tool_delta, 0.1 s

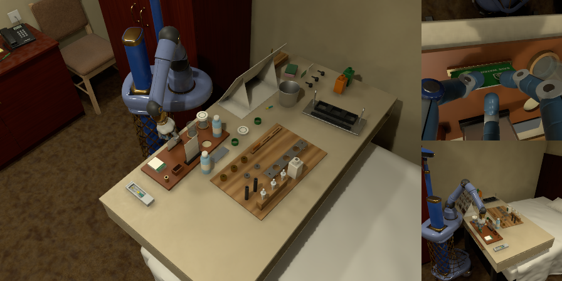R -262 1379 1277, 20 96 18, 93 -24 28, 21, tips 0 -18 146, 16 10 147, -16 9 147. Base. Camera 2332, -4 74 67, 100 5 0

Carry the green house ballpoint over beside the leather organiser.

R504515485501500502503t500498501i501501500m499501499
